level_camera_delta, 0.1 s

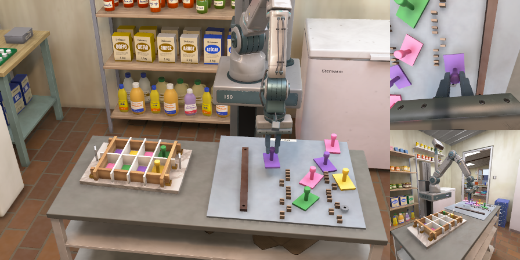R 229 905 1292, 0 100 0, -100 0 1, 18. Base. Camera 1009, -2 54 84, 100 3 0

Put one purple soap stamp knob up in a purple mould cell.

R464473500500501500482 B500500500
